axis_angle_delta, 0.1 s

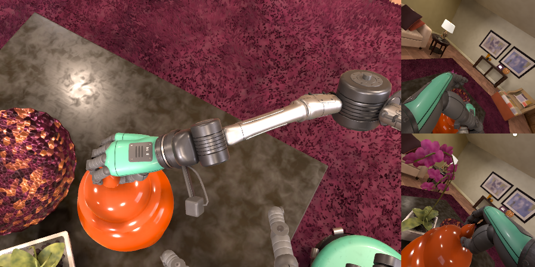R 736 -34 865, 42 18 -89, 82 35 46, 25, tips 15 27 124, 21 68 125, 4 67 125, -13 63 122, -27 65 109. L 499 51 1191, 66 -69 -30, -72 -69 1, 96, tips 15 12 123, 21 -106 124, 4 -106 125, -13 -107 122, -28 -104 102. Camera 497 122 1632, 14 -36 -92, -94 -35 0

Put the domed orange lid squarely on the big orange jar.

right position: -0.1 0.0 -0.1; rotation: 0.00 -1.00 0.03 0.1; gripper: 1.0; thumb: 0.2 2.0 -0.6; index: 0.0 -1.2 -0.3; middle: 0.0 -0.6 -0.2; little: 0.0 0.0 0.0
left position: -0.1 0.0 0.0; rotation: -0.04 -0.98 0.19 0.1
